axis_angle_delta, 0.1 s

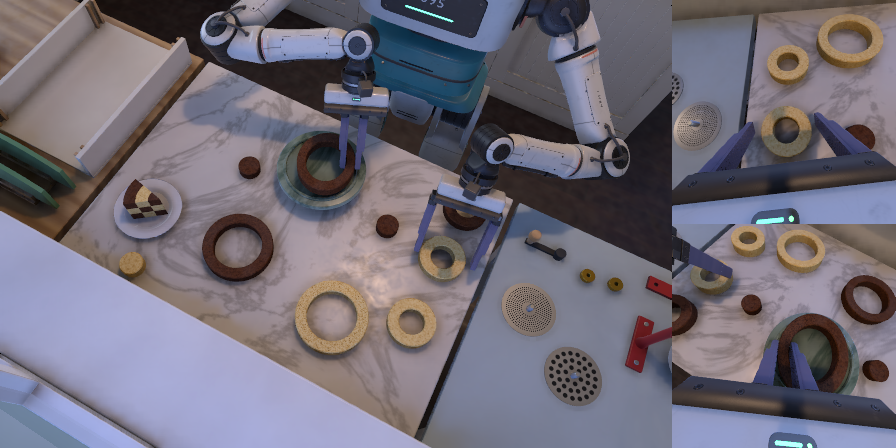R 396 -53 944, 49 17 -85, 33 -94 0, 22. L 502 213 912, 54 4 -84, 6 -100 0, 111. Base. Camera 980 111 1914, -40 -13 -91, -39 92 4

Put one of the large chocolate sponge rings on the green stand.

right position: -0.3 0.0 -0.3; rotation: -0.58 -0.81 0.02 0.1; gripper: 2.0
left position: 0.0 0.0 0.0
base: 0.0 0.0 0.0
